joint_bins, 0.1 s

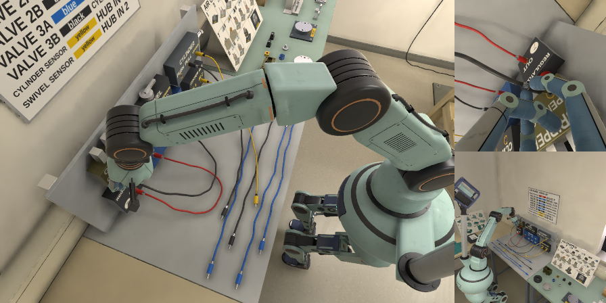R joints -26 36 60 -14 58 28, 624 266 204, 33 1 -94, 94 6 33, 18, tips 0 28 101, 11 1 142, -11 0 143. Torso joints 216. Base. Camera 312 435 787, 17 -49 -86, -94 -34 1

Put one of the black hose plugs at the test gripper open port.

128 129 126 128 129 127 26 128 128 128 128 128 128 128 128 128 128 128 128 128
